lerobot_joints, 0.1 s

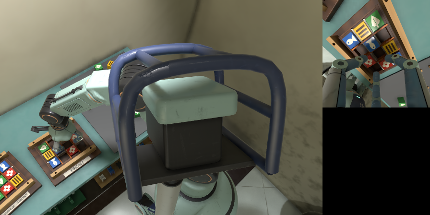R joints -36 28 104 -6 41 102, 391 290 89, 1 1 -100, 47 -88 -1, 48, tips 0 -32 146, 28 16 147, -28 16 147. Torso joints 285. Base. Camera -106 386 1132, 32 -41 -85, -64 -76 12
{"j1.pos": -35.6, "j2.pos": 28.0, "j3.pos": 104.0, "j4.pos": -6.1, "j5.pos": 41.2, "j6.pos": 102.0, "grip.pos": 34, "thumb_x.pos": 0.0, "thumb_y.pos": -31.8, "thumb_z.pos": 146.3, "index_x.pos": 27.8, "index_y.pos": 15.6, "index_z.pos": 146.6, "middle_x.pos": -28.1, "middle_y.pos": 16.2, "middle_z.pos": 146.8, "t1.pos": 285.4, "forward.pos": 0.0, "left.pos": 0.0, "turn_left.pos": 0.0}

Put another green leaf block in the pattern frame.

{"j1.pos": -30.2, "j2.pos": 23.7, "j3.pos": 111.4, "j4.pos": -5.6, "j5.pos": 38.0, "j6.pos": 77.8, "grip.pos": 34, "thumb_x.pos": 0.0, "thumb_y.pos": -31.8, "thumb_z.pos": 146.3, "index_x.pos": 27.9, "index_y.pos": 15.8, "index_z.pos": 146.6, "middle_x.pos": -27.7, "middle_y.pos": 16.0, "middle_z.pos": 146.3, "t1.pos": 285.4, "forward.pos": -0.1, "left.pos": 0.2, "turn_left.pos": 0.0}
